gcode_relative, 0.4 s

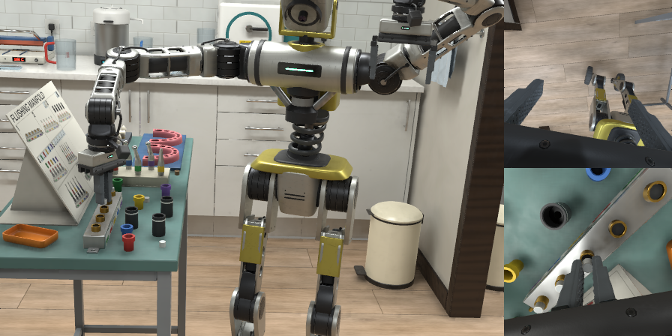R 511 -371 68, 0 0 -100, 96 -27 0, 12. L 338 272 389, 0 0 -100, 0 -100 0, 110. Base. Camera 1832 334 626, -92 -24 -30, -27 96 5

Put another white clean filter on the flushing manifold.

T1 G91 G1 X-0.4 Y0.4 Z-9.2 A0.0 B0.0 C0.0 S0.0
